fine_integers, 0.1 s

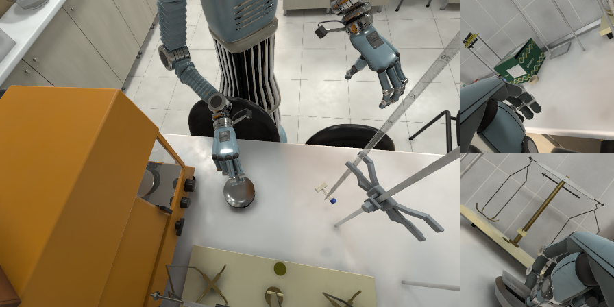R 452 -335 971, 45 -21 -87, 78 -38 50, 0, tips 16 80 126, 26 94 127, 6 94 126, -10 64 58, -22 62 51. L 491 110 1092, 0 0 -100, -100 0 0, 108, tips 16 -23 126, 25 -155 127, 7 -155 127, -11 -156 122, -28 -156 103. Camera 713 -407 1651, -45 13 -89, 53 84 -14
45187,-33475,97076,22701,14150,3938,0,1596,7998,12587,2572,9412,12665,609,9441,12645,-1009,6442,5789,-2162,6248,5091,49065,10968,109240,22220,-22205,-13,10800,1613,-2288,12635,2488,-15519,12734,651,-15517,12728,-1138,-15589,12243,-2798,-15574,10310

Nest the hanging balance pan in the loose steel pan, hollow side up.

45233,-33508,96756,22709,14138,3934,0,1834,9732,11816,2227,8382,12268,583,8347,12206,-1030,6432,5811,-2117,6229,5124,49059,10972,109238,22215,-22207,-14,10800,1613,-2288,12635,2488,-15519,12734,651,-15517,12728,-1139,-15589,12243,-2799,-15574,10310
